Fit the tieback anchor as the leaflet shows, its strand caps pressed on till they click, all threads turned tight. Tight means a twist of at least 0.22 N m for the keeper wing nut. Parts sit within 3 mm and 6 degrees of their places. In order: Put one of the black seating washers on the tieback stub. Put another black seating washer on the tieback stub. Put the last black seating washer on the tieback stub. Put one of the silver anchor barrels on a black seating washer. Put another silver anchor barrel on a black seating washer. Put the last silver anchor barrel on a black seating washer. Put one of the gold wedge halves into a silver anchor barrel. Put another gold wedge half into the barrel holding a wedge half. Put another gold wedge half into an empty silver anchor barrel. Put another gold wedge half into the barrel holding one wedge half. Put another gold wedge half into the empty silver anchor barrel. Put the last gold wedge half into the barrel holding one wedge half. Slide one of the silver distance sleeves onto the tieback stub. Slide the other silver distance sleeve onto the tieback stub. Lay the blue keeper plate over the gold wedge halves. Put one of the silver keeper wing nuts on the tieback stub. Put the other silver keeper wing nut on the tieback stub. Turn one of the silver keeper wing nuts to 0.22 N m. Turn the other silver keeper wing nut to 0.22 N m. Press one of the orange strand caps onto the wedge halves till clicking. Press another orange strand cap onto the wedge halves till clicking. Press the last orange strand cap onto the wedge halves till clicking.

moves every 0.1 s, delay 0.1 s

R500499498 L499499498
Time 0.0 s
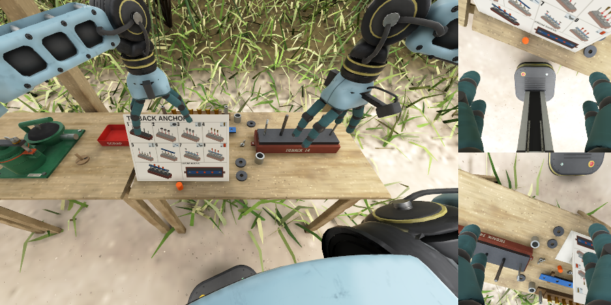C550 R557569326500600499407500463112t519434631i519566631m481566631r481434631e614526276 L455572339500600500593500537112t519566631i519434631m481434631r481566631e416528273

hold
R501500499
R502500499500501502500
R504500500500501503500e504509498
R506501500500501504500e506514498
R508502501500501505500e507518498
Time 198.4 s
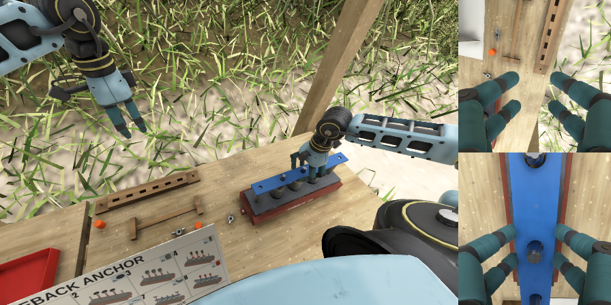C550 R565625333499600501537501407035t518475631i519527631m481526631r481475631e617549280 L439570331500600500445500583032t519524631i519476631m481476631r481524631e402529264

hold
hold
hold
R499502498
R499508498
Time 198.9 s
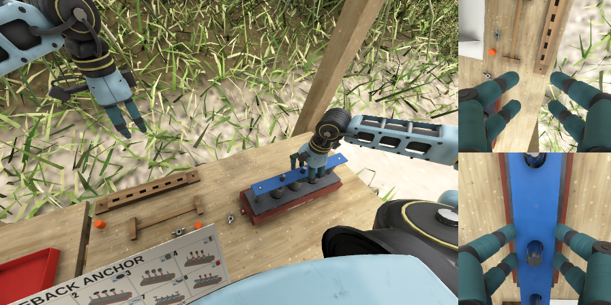C550 R565626333499600501537501407035t518475631i519527631m481526631r481475631e617549280 L439570331500600500445500583032t519524631i519476631m481476631r481524631e402529264

R499511498
R499510499
R499506498
R499503498
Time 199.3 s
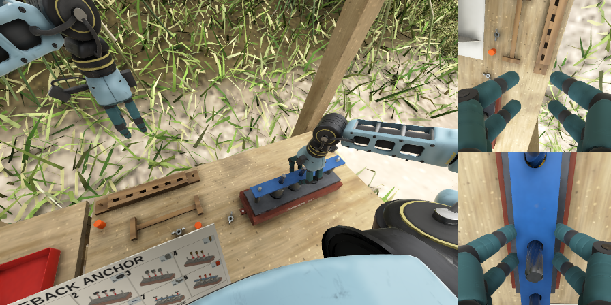C550 R565631333499600501537501407035t518475631i519527631m481526631r481475631e617550281 L439570331500600500445500583032t519524631i519476631m481476631r481524631e402529264

hold
hold
hold
hold
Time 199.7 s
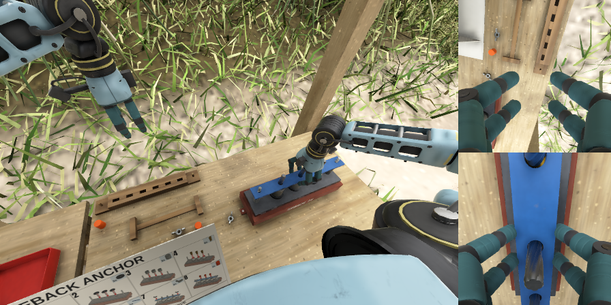C550 R565632333499600501537501407035t518475631i519527631m481526631r481475631e617550282 L439570331500600500445500583032t519524631i519476631m481476631r481524631e402529264

hold
R499499498t500517495i500473490m500472489r500526490
R499498498t500504499i500493498m500493498r500506498
Rt500498500i500502500m500502500r500498500
R499496498t500497500i500503500m500504500r500497500
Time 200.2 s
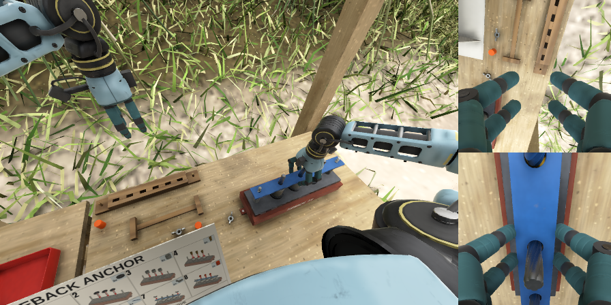C550 R565632333499600501537501407038t518474631i519528631m481528631r481473631e617550282 L439570331500600500445500583032t519524631i519476631m481476631r481524631e402529265

R499484499t500494500i500506500m500506500r500494500
R499470499t500492500i500507500m500507500r500492500
R496453499t500494500i500505500m500504500r500494500e503498493
R489445498i500502500r500497500
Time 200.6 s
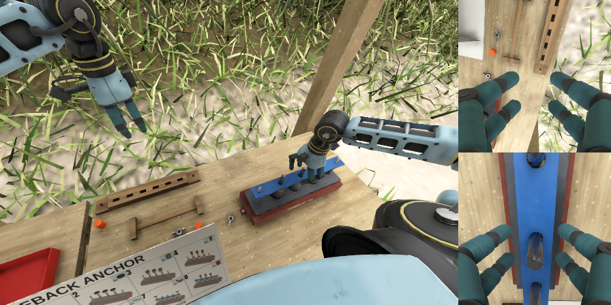C550 R564623333499600501537501407052t518466631i519534631m481534631r481466631e617549280 L439570331500600500445500583032t519524631i519476631m481476631r481524631e402529265

R471451498
R453464497499500499500
R443477497
R443485497
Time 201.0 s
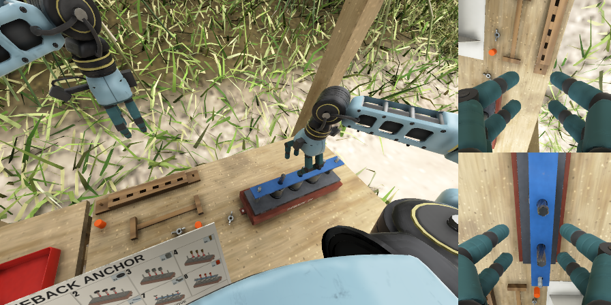C550 R552610333500600501537501407053t518465631i519535631m481534631r481466631e614552288 L439569331500600500445500583032t519524631i519476631m481476631r481524631e402529265

R453490498
R464493497
R479495497
hold
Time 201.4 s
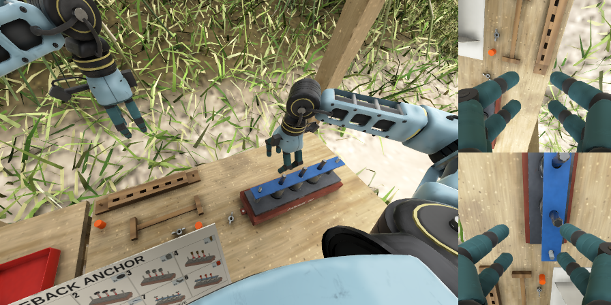C550 R538607332500600500537500407053t518465631i519535631m481534631r481466631e607555299 L439570331500600500445500583032t519524631i519476631m481476631r481524631e403529265

hold
R499499499
hold
hold
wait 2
